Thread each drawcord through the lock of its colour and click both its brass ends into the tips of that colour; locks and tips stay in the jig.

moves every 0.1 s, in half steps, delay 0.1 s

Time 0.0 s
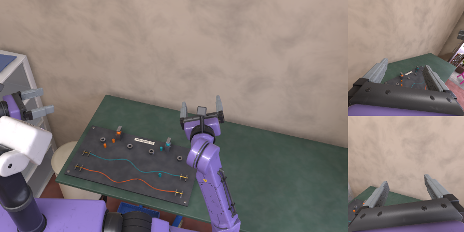C547 R529686440504509600595470499094e549756353 L400714466582516555557496418094e297696376

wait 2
L499500503502498499500
L499498507502496499500
L498500514504492500500
L495502521504488500500
L492508524505484502500
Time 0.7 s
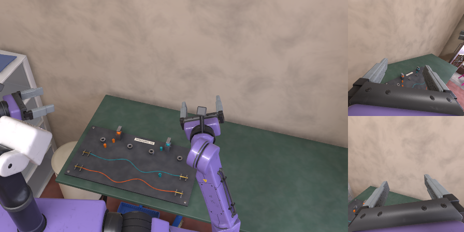C547 R529686440504509600595470499094e549756353 L400714467581515557558497419094e297697376

L487518529504482504500e501508511
L485528528501480511500e499512512
L484544526496480515500e501516515
L483560520491482522500e498518514
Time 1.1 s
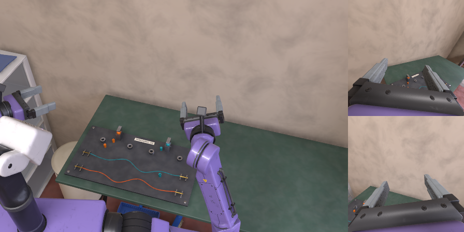C547 R529686440504509600595470499094e549756353 L399716471575515564565500424094e297698378

L485576510486486529500e499520516
L487584497481494534500e498518514
L493592481476502537500e501518515
L498594465473510536500e500518513
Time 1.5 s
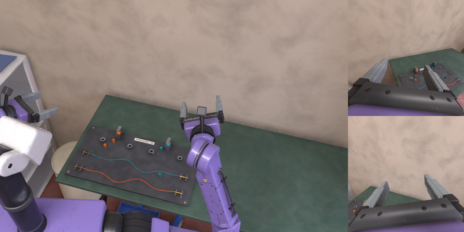C547 R529686440504509600595470499094e549756353 L396728474565531570572505431094e297701381

L505590451472518534500e502516513
L511580441472524529500e498518510
L514568435472530525500e501516511
L516556434476530519500e503514510
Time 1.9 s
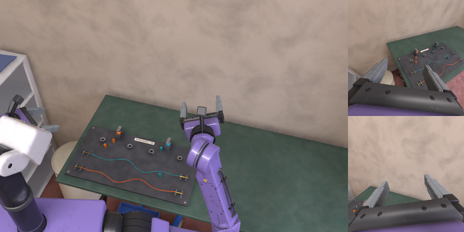C547 R529686440504509600595470499094e549756353 L396744467561554558565508424094e297704383

L517544440479530512500e502510508
L515530450484526508500e501510506
L511520463487520506500
L505510478
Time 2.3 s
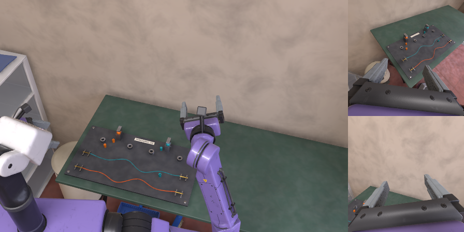C547 R529686440504509600595470499094e549756354 L399752456564566539550502414094e297707384

hold
hold
hold
hold
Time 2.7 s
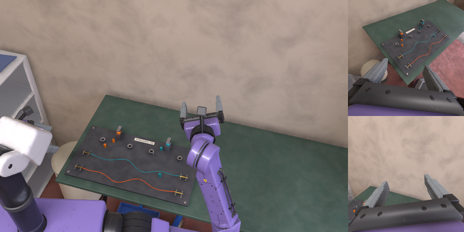C547 R529686440504509600595470499094e549756354 L399754454565568534546500411094e297707385

hold
R503498496500502500500
R507492492501504502500
R513486485503508505500e497502513
R521480479504512509500e495504521
R527474469506516513500e494506528
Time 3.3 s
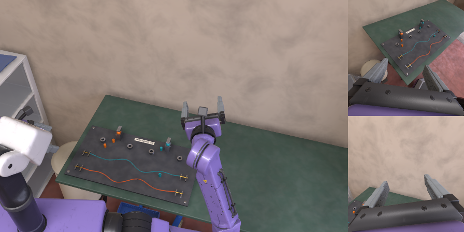C547 R530685439507508599596471496094e549755354 L399753454565568534546500411094e297707385

R534468461508518516500e495502531
R538464450511522521500e496500538
R542460441512524528500e497496544
R542460432515524535500e495492549
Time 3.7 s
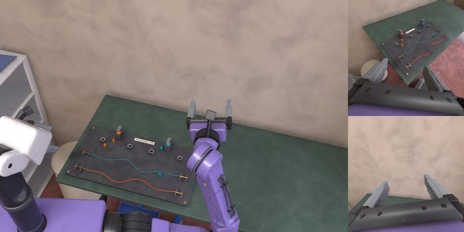C547 R536679432517504598597482484094e548756359 L399754454565568534546500411094e297707385

R541458426518524540500e495488554
R538462419523522547500e491488563
R534464416529516553500e486484570
R527470420532504555500e478488580
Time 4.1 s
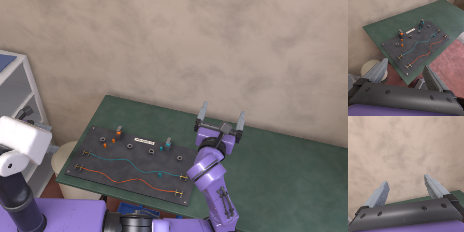C547 R543673419530499595595509471094e547755368 L399753454565568534546500411094e297707385

R519476435537490551500e462492595
R513480458539474539500e440498617 L502500499
R514482484542466522500e414498632
R530478501547466505500e393490636
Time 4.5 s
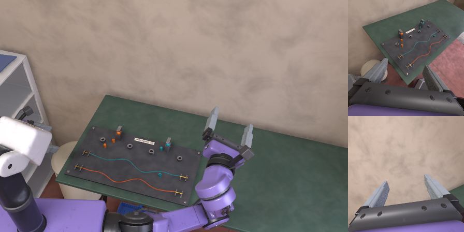C547 R546669408527488596590538479094e541754384 L399754453565568534546500411094e297707385

R557476507552480496500e377472635
R596480508555498497500e371446627
R628496514549516505500e369416614
R652522531536530513500e376394593
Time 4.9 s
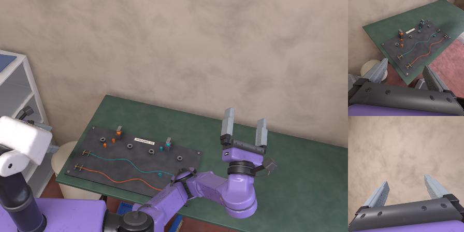C547 R558665408514457589591542506094e521750407 L400754454565568534546500411094e297707385

R659556555515538521500e385380573
R651588579494540528500e400370550
R630614600474534529500e417370530
R597630619457524526500e432374512 Le500500500
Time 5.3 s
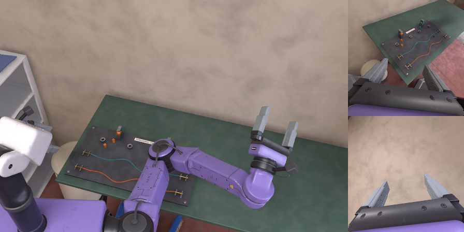C547 R584675418537452580585552493094e502730421 L400754453565568534546500411094e297707385

R562634630445512521500e445380498
R526632632439500512500e457398490
R494610626440490505500e465406484
R472592614443482497500e471418481
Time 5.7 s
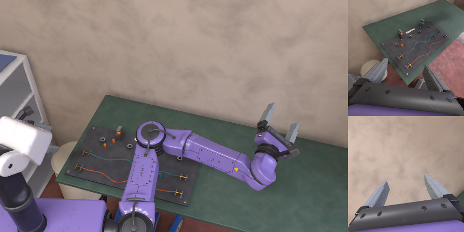C547 R594695437545477586578556473094e492710422 L400754453565568534546500411094e297707385

R458572599450478494500e476428479
R453554586459476489500e480438479
R454538570467478487500e484452481
R461524553474482488500e488464486
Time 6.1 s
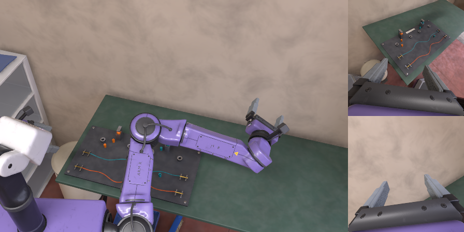C547 R587709458533505594585543468094e487697419 L400754454565568534546500411094e297707385

R470516535482486491500e490476489
R482508518488492495500e495484494
hold
hold
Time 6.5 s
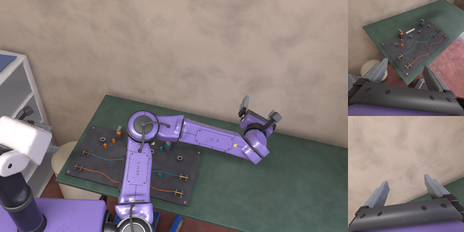C547 R582712464526513596589535471094e485692416 L400753454565568534546500411094e297707385

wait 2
R501498502503500501500
R499496507508498503500
R496490515517496507500e506490495
R492482524529496513500e511482490
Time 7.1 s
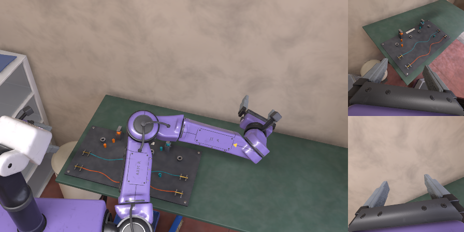C547 R582711464525512596589535472094e485692416 L400754453565568534546500411094e297707385

R489470532542494517500e513476487
R486458538554494522500e516472483
R483446542567492527500e521466479
R483434538578494535500e524460472
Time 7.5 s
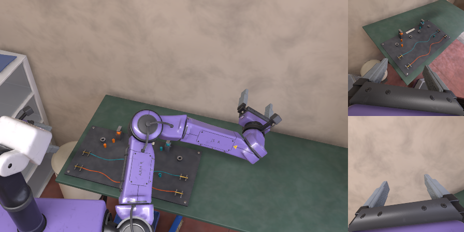C547 R580707469522493597586548484094e487688414 L400754453565568534546500411094e297707385

R483420529588496541500e527456469
R486410516596498548500e526452462
R487406502604502556500e529450459
R491410487608506565500e529450454
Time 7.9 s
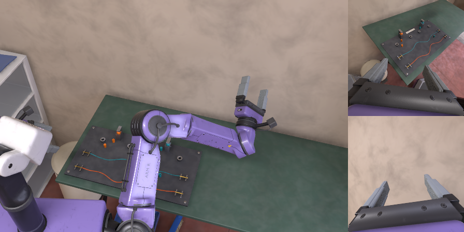C547 R578694475526452584572567516094e492681409 L400753454565568534546500411094e297707385

R494424474610508573500e529450450
R496446466609506584500e531454446
R497482463605502595500
R492522470604496605500
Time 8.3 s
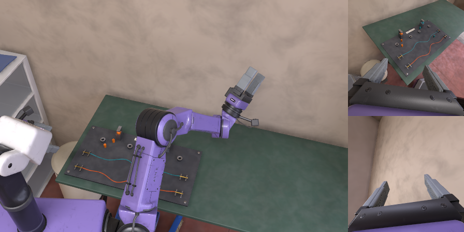C547 R576681473551428547548569554094e497672401 L400754454565568534546500411094e297707385

R481560485600490611500
R467590501600486616500e555486457
R446606513597484615500e556496461
R428604522594488612500e558502464
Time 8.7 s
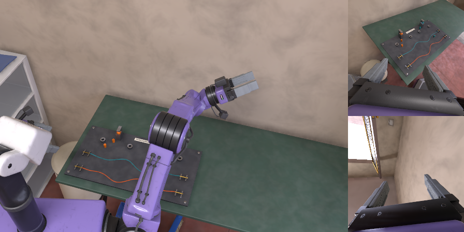C547 R574688468593464508505534594094e505667392 L400753454565568534546500411094e297707385

R412592526588492606500e561508465
R403570526581498600500e558510469
R397548522572502591500e552512470
R400528519562504583500e547512472
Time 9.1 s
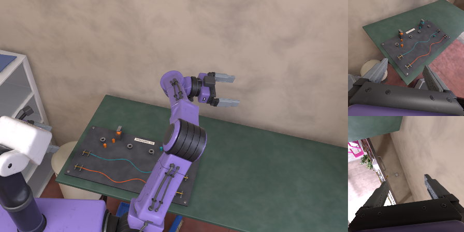C547 R559704472597524510496478597094e515668386 L400753454565568534546500411094e297707385

R409512514549504572500e539512476
R422500510538504559500e532510479
R440494505528502547500e525508483
R459494503519502533500
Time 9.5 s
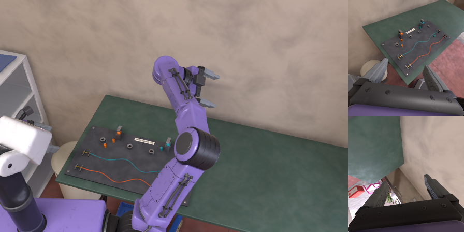C547 R543707475578559521515449585094e522670382 L400753453565568534546500411094e297707385

R479496502
R490500503504500507500
hold
hold
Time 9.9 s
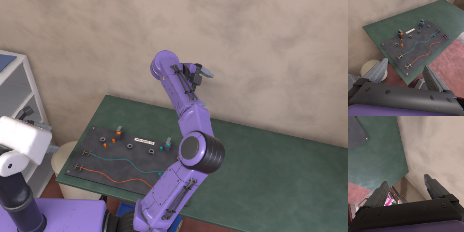C547 R537706475568568526524445580094e524671380 L400753453565568534546500411094e297707385

R502500499
hold
hold
R500500500
R493512504501498502500
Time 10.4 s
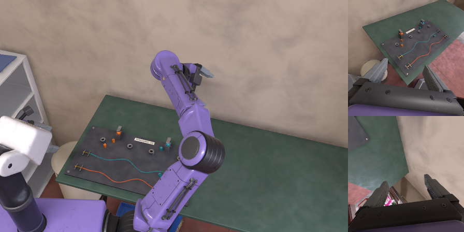C547 R537706475568568526524445580094e524671380 L400753453565568534546500411094e297707385

R471544514501490511500
R436592525501480524500e523528515
R392642534501468542500e535546521
R343682527504462561500e546562524
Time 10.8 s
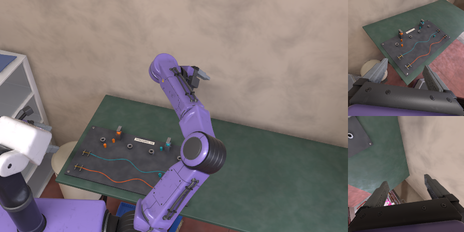C547 R533713477563572530523446581094e526673382 L400753453565568534546500411094e297707385

R297696505504460581500e558580522
R260684472504464598500e565592514
R241650437503472613500e567600505
R244602408499484619500
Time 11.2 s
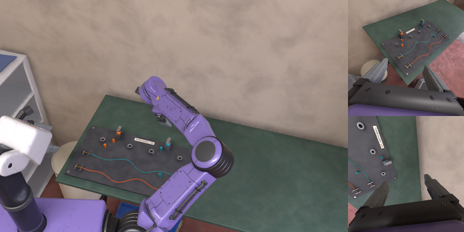C547 R502744479522589541525454585094e534685386 L400753454565568534546500411094e297707385

R268552392494494617500
R305508392488500606500
R350482405486504589500
R396474427487504569500
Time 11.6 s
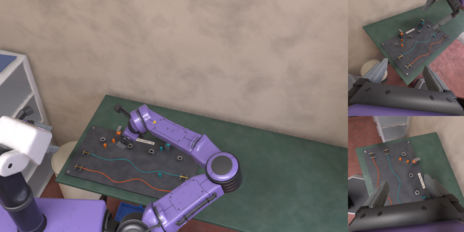C547 R461757463460583539543480588094e544700385 L400753454565568534546500411094e297707385

R438480453491504545500
R471488477
hold
hold
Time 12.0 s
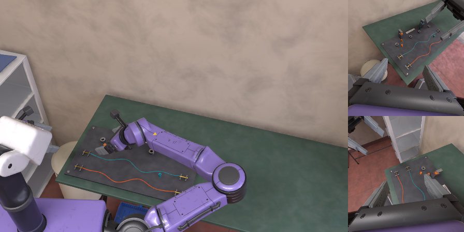C547 R448754453437569536549499587094e547706381 L400753453565568534546500411094e297707385

hold
hold
B501500495
B504500482
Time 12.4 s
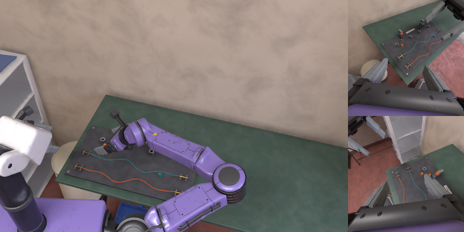C547 R447753453436569536549500587094e547707381 L400754454565568534546500411094e297707385

R502500499 B508500464
R504502500 B511499448
L505502502498502501500 B513499436
L504500500 B515499430
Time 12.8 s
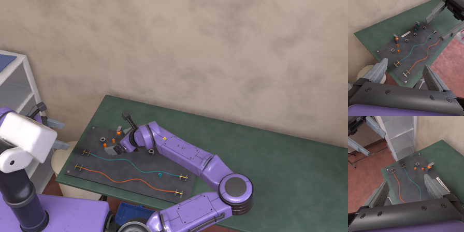C547 R460753453441569542558500582094e551707373 L413754459568568527536500407094e302707398

R502500499 B516499429
B515499433
R500500500 B512499442
B509499457
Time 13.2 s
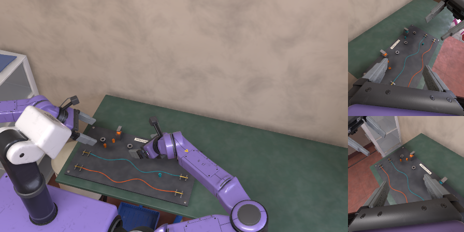C547 R483754449450569553572500569094e557707353 L438754464572569512517500401094e318707426

B505500475
R496498500 L496498500
hold
hold
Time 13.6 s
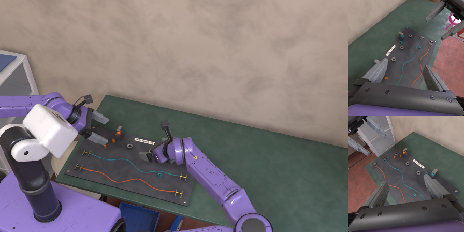C547 R491754447453568556577500564094e558707344 L446754464572569507510500401094e326707437

hold
hold
R503506505492510502460 L492510506500504500460
R502514513480522505460 L479522517501508502460
